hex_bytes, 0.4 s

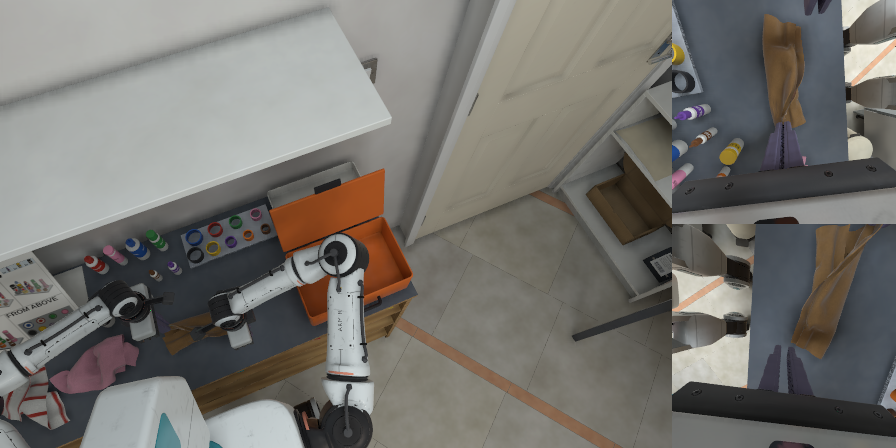R -250 1219 220, 0 100 0, -36 0 93, 12. L -466 1187 226, 3 100 -5, 36 -5 -93, 3. Base. Camera 1281, 0 91 40, 100 1 0

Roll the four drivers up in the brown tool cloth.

86484989B8117F8800EFF800800800800800800F8B800800800
